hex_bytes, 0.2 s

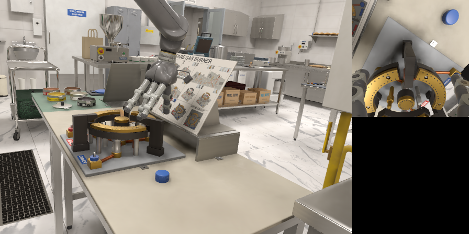R -54 237 917, -16 99 -3, -44 -10 -89, 152, tips 0 -91 176, 30 122 159, 0 90 179, -30 123 159. Base. Camera 405, 2 27 96, 100 -8 0

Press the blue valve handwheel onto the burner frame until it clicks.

81683A77B80080080019E8008868068008008008007787FA800800800800800800
